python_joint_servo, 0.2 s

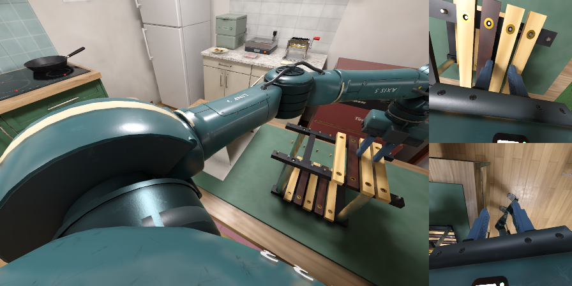R joints 140 74 -125 107 -74 99 -103, 388 -391 322, 0 1 -100, -73 -68 0, 46. L joints 90 9 -86 42 -93 93 59, 621 111 217, 0 0 -100, 44 -90 0, 30. Torso joints 474. Base. Head 57 43. Camera 74 70 568, 40 62 -68, 84 -54 0
right.servo_j([2.439, 1.299, -2.187, 1.868, -1.293, 1.727, -1.802])
right.gripper.move(0.046)
left.servo_j([1.574, 0.156, -1.504, 0.733, -1.618, 1.621, 1.032])
left.gripper.move(0.030)
torso.move(0.474)
base.move(0.000, 0.000, 0.000)
head.move(0.999, 0.750)

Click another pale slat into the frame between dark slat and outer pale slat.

left.servo_j([1.575, 0.156, -1.503, 0.738, -1.617, 1.623, 1.036])
left.gripper.move(0.038)
head.move(0.997, 0.749)
